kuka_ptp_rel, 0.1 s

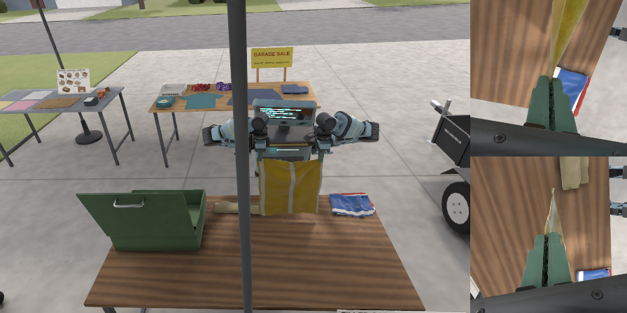R joints 151 31 -80 92 -56 115 -20, 416 -148 452, 0 -1 -100, -100 -2 0, 2. L joints 154 33 -84 95 -55 111 -20, 415 152 442, 0 0 -100, -100 0 0, 2. Torso joints 409. Base. Camera 1599 -181 1265, -83 -6 -56, -5 100 -5

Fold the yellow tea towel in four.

R: GRIP(0.0)
L: GRIP(0.0)
